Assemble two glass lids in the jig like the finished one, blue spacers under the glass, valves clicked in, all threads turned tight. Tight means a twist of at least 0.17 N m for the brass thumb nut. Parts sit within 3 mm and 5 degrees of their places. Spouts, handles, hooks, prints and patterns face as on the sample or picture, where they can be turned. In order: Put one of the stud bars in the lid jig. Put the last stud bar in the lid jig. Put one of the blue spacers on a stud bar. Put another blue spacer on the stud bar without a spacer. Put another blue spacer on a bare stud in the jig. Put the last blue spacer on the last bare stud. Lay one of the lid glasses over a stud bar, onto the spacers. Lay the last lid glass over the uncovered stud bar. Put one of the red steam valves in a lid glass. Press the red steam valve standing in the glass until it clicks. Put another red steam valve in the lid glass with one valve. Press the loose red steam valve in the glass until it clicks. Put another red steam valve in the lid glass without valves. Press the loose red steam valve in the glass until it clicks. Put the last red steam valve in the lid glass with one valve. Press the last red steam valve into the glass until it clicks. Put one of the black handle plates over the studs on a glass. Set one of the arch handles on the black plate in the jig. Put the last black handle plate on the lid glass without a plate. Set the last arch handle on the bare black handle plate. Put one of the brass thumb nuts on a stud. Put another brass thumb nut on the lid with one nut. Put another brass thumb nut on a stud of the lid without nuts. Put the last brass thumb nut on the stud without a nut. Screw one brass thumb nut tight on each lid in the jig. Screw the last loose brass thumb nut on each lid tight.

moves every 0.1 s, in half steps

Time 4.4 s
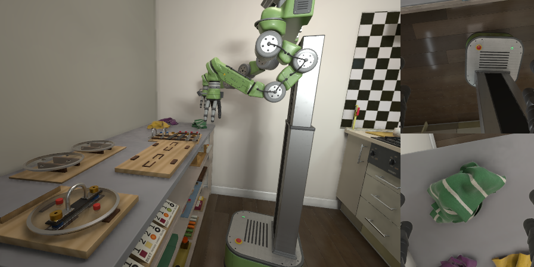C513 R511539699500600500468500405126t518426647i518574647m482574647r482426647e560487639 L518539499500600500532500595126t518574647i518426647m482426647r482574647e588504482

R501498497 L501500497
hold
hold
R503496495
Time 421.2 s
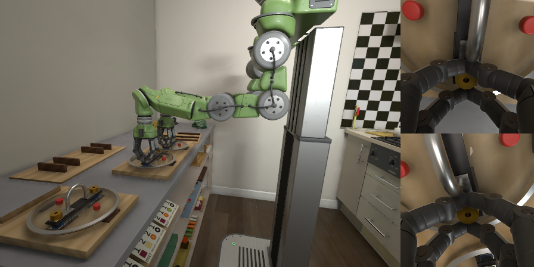C513 R456576499500600500591500458000t519495641i518505641m482504646r482495646e533517509 L446576439500600500599500487000t519502640i518495640m482496646r482505646e522519425

Rt500518490i500472482m500460468r500542468 L499498498500522500500t500483490i500527483m500541468r500459469
Rt500494506i500505506m500500501r500501501 L501500497500508500500t500511506i500491506m500500501r500499501
Lt500507506i500490506
Rt500497504i500503504 Lt500506505
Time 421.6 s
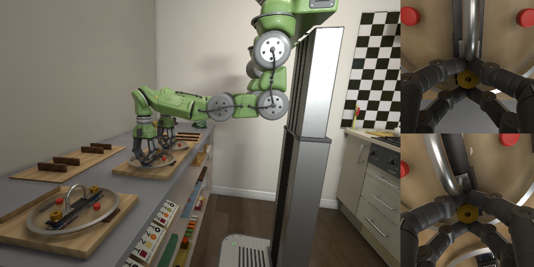C513 R456576499500600500591500458001t519491646i518508646m482506648r482494647e533517509 L446576439500600500598500481004t519508645i518488646m482493648r482506647e522519425

Rt500497501i500505501m500506499r500494499 Lt500507502i500496502m500493499r500507499
Rt500491500i500510500m500511498r500489499 L502500499t499513501i500494500m500488499r500512499
Rt499483500i500515500m500516499r500484499 Lt499520501i500490500m500484499r500517499
R501500502t499481500i500514500m500514500r500482500 Lt499514500m500487500r500513500
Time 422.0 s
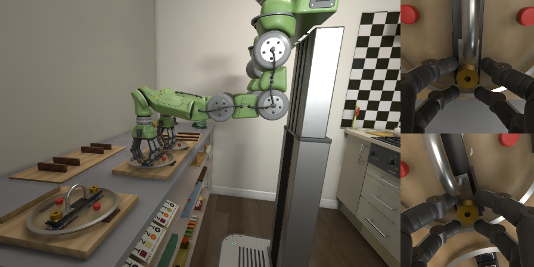C513 R456576499500600501591500458016t519484646i518516646m482515646r482485646e533517509 L446576439500600500598500481022t518520647i518482646m482484647r482516646e522519425

Rt500486500i500508500r500490500 Lt500504500
Rt500498500r500496500
Rt500504500
Rr500501500 Lt500499500
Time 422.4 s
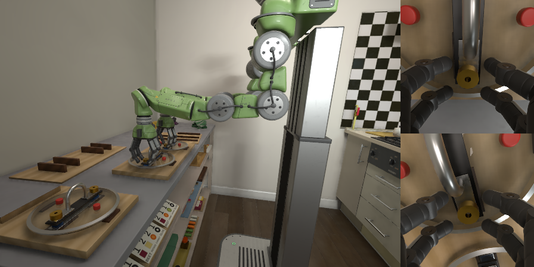C513 R456576499500600500591500458034t518473646i518524646m482524647r482475646e533517509 L446576439500600500598500481033t518525647i518476647m482476647r482524647e522519425

Rt500503500 Lt500499500
hold
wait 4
R503500501 L503500501
hold
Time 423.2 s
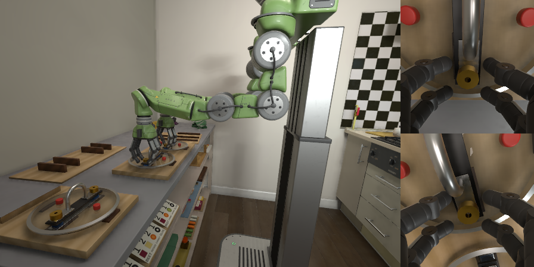C513 R456576499500600500591500458031t518476646i518524646m482524647r482476646e533517509 L446576439500600500598500481032t518524647i518476647m482476647r482524647e522519425

hold
hold
R502482499 L502482499
R502460499 L503462501500502500500
R503434501 L503438503500506500500
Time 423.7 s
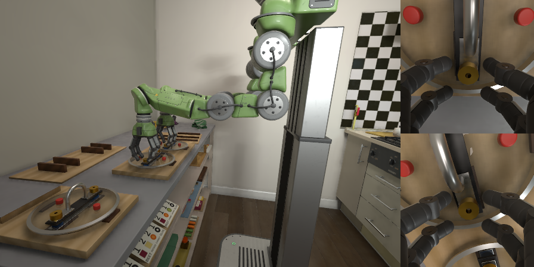C513 R456573499500600500591500458031t518476646i518524646m482524647r482476646e533515509 L446573439500600500598500480032t518524647i518476647m482476647r482524647e522517425

R503420503500504500500 L504424507500512500500
R503426509500516500500 L504426518500530500500
R504444518500530500500 L505440526500548500500e489482512
R505466521500536500500 L504460530500558500500e487496513
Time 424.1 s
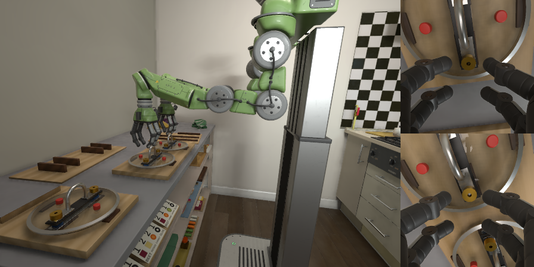C513 R456558501499600501585501448031t518476646i518524646m482524647r482476646e533508510 L446558443500600500592500460032t518524647i518476647m482476647r482524647e520511427

R504484524500538500500 L505480532500558500500
R504494524499538498500e496500508 L505492532500558500500e494500508
R505496521499538498500e496506508 L506496532500558500500
R505496521500538500500 L506498532500558500500
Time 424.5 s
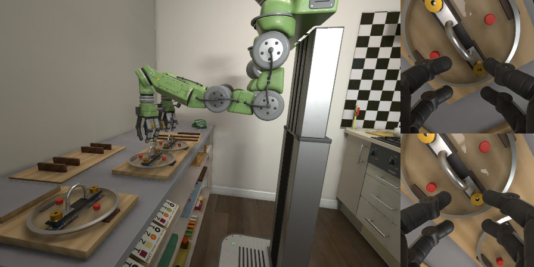C513 R457556506500600500567500426031t518476646i518524646m482524647r482476646e533507512 L447556449499600500567500425032t518524647i518476647m482476647r482524647e519512429

R505498521500538500500 L506498530500558500500
R503498522500538500500 L506498530500558500500
R505500521500538500500 L506500530500558500500
R505498521500538500500 L506500532500558500500
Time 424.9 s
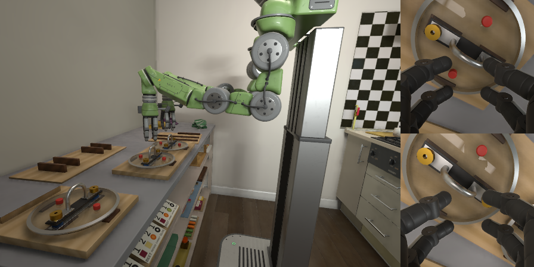C513 R457556511500600500544500410031t518476646i518524646m482524647r482476646e534505513 L447556456500600500529500404032t518524647i518476647m482476647r482524647e519513432

R505498521500538500500 L506498532500558500500
R503498522502538499500 L506498530500558500500
R503498522502538499500 L506498530500558500500
R505500521500538500500 L504498530500558500500
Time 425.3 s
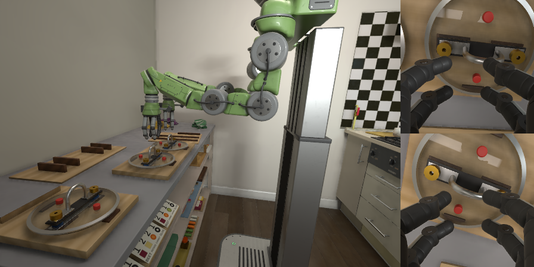C513 R458556515501600501517501401031t518476646i518524646m482524647r482476646e534504515 L448556462500600500486500401032t518524647i518476647m482476647r482524647e517515435

R505500521500536500500 L504500530500558500500e494498513
R505498521500536500500 L506500530502558499500e496492512
R503498522501538502500 L506500530502556499500e496498512
R505500521501538502500 L506506530500558500500e494508515
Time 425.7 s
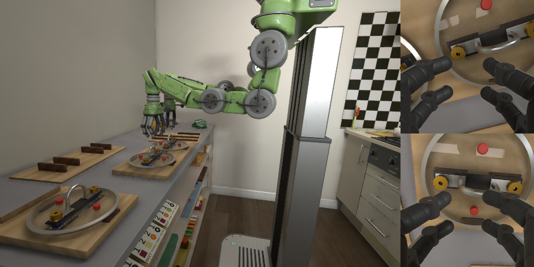C513 R458556520500600500489500401031t518476646i518524646m482524647r482476646e535502517 L449556469500600500447500415032t518524647i518476647m482476647r482524647e516514438

R505500521500538500500 L506514530501556502500
R505498521500538500500 L504532524501546502500
R503498520500538500500 L504552518500536500500
R505500520500538500500 L503552509500520500500
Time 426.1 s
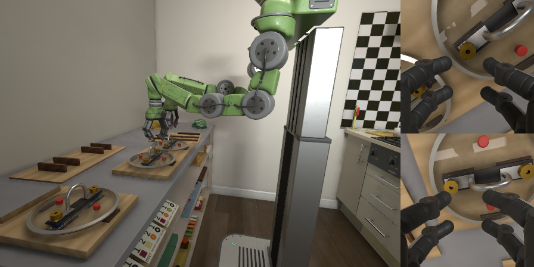C513 R458556525500600500462500408031t518476646i518524646m482524647r482476646e535501519 L449563474500600500421500439032t518524647i518476647m482476647r482524647e516519440

R505500521500538500500 L503542503
R505500521500536500500 L504524499
R505502521500536500500
R505506520500538500500
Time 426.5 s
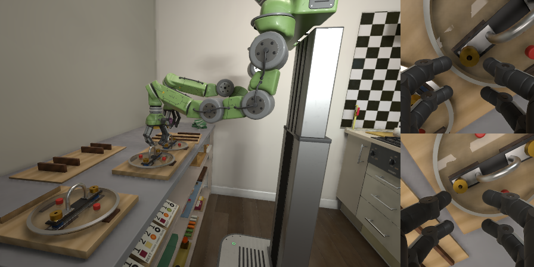C513 R459556529501600500438500421031t518476646i518524646m482524647r482476646e535500520 L449569475500600500419500441032t518524647i518476647m482476647r482524647e517523440

R505514520500538500500
R502532518500532500500
R503548516500526500500
R503550508503516501500
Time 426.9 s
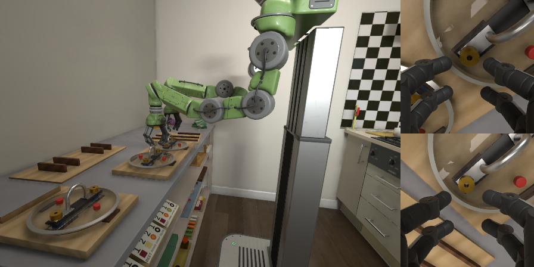C513 R459563533501600499421501439031t518476646i518524646m482524647r482476646e535502522 L449569475500600500419500441032t518524647i518476647m482476647r482524647e517523440

R503540501
R504524499500500500500
hold
hold
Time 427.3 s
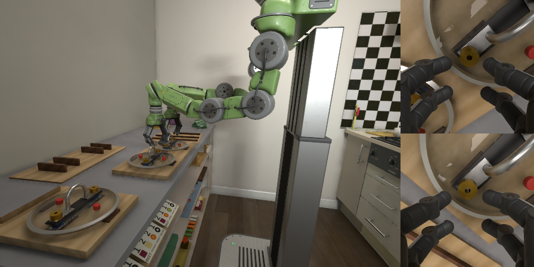C513 R459569534501600500419501441031t518476646i518524646m482524647r482476646e535505522 L449569475500600500419500441032t518524647i518476647m482476647r482524647e517523440

hold
L501506497500502500500
R502500499 L501516497500504500500
R502512499501500502500e500516500 L501520497e498504501
R504522499501502502500e500514500 L502518499500502500500e498510501
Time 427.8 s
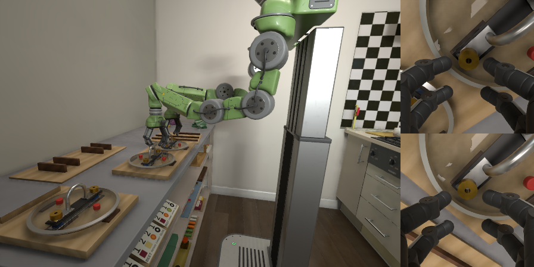C513 R459570534500600500419500441031t518476646i518524646m482524647r482476646e536506522 L449572475500600500418500443032t518524647i518476647m482476647r482524647e517524440

R506528498501504502500 L501518497500504500500
R504526499t500502500i500498500m500498499r500502500 L501516497t500498500i500502500m500502500r500498500
R502516499t500504499i500495499m500493498r500505499 L501510497500500500500t500496499i500505499m500506499r500495499
R502504499500498500500t500501500i500498500m500497500r500501500 L502504499500496500500t500498500i500502500m500502500r500498500
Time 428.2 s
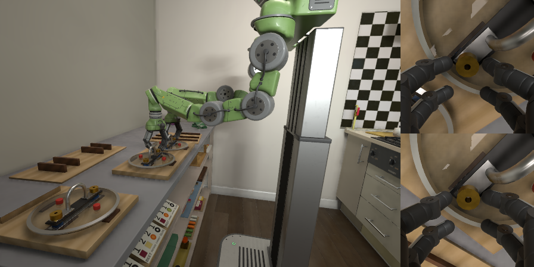C513 R460575534500600500418500442028t518478646i518522646m482522646r482478646e536508522 L449575474500600500417500444028t518522647i518478646m482478647r482522646e517526440

R502498499500500500500t500504500i500496500m500496500r500504500 L502500499501500502500t500495500i500505500m500505500r500495500
R504500501500512500500i500496501m500497501r500503501 L504498501501512502500m500504500
R509500501501544502500t500504500m500496500r500504500 L509498501500544500500t500495500i500505500m500505500r500496500
R514498504501574502500i500499500m500499500r500502500 L512498504500574500500t500496498i500507498m500507498r500494498
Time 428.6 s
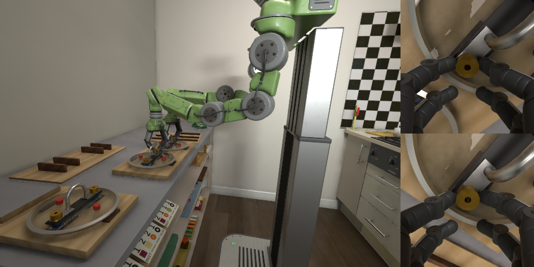C513 R460575534500600500415500448022t518481646i518520647m482518647r482481647e537508522 L449575474500600500414500449021t518518647i518481647m482482647r482518646e517527440

R516498503500588500500t500508497i500486494m500487495r500513495 L516498503500590500500t500488495i500518493m500517493r500483493
R518498502500592500500t500517492i500473487m500476488r500524488 L517498501500592500500t500483492i500526487m500524488r500476488
R516498499500592500500t500520490i500468484m500472485r500528485 L515498499500592500500t500484493i500523490m500517492r500483492
R516498497500586500500t500514494i500478490m500487493r500513493 L514498497500584500500t500487495i500518493m500509496r500491496
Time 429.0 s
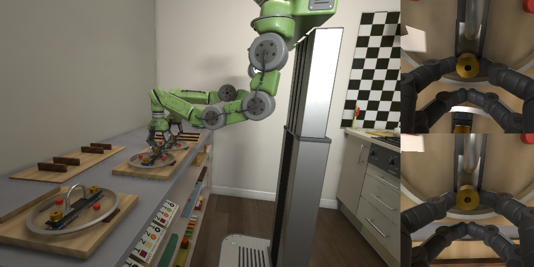C513 R463576535500600501402500518016t518484645i518517646m482505641r482494641e540506522 L452576475500600500402500520017t518516646i518484646m482495642r482506642e519530440

R510496499500554500500t500504499i500493498m500500501r500500501 L509496497500554500500t500496499i500506499m500502500r500498500
Rt500499501i500501501m500506503r500494503 L506498498t500501500i500499500m500498501r500502501
Rt500498500i500502500m500507502r500493502 Lt500502500i500499500m500497500r500503500
Rt500498500i500503500m500507502r500494502 Lt500502500i500498500m500497500r500503500
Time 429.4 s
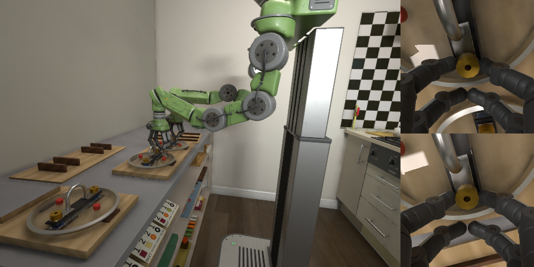C513 R464575534500600501409500540020t518482646i518519647m482509643r482490643e540506521 L453575475500600500409500543021t518519646i518482647m482493643r482508643e520531439

R502500499t500498500i500503500m500505501r500495501 L502498499t500502500i500498500m500497500r500503500
Rt500498500 Lt500503500i500497500m500497501r500503501
Ri500501500m500503500r500497500 Lt500502500m500494501r500505501
Rm500506501r500495501 Lm500491502r500508502
